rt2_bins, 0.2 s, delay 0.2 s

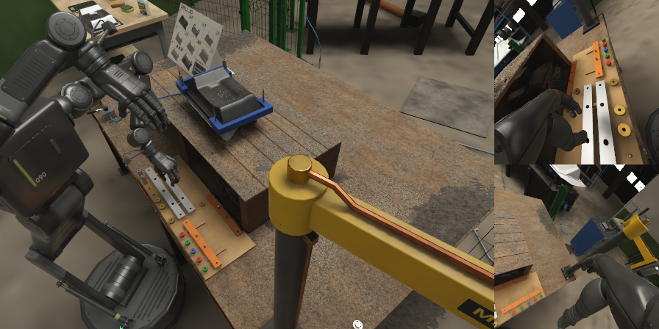R 431 71 639, 0 0 -100, 100 0 0, 96, tips 15 -12 123, 21 106 124, 4 106 125, -13 107 122, -28 104 102. L 227 293 89, 0 0 -100, -99 13 0, 32, tips 15 -23 124, 24 -70 126, 7 -70 125, -10 -40 66, -21 -39 60. Base. Camera 885 -399 1090, -27 63 -73, 94 33 -5

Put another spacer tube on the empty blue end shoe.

0 128 128 128 128 128 128 0 128 128 128 128 128 128 128 128 128 128 128 128 128 128 128 91 133 129 128 128 128 169 128 128 128 128 128 128 128 128 128 128 128 128 128 128 128 128 128 128
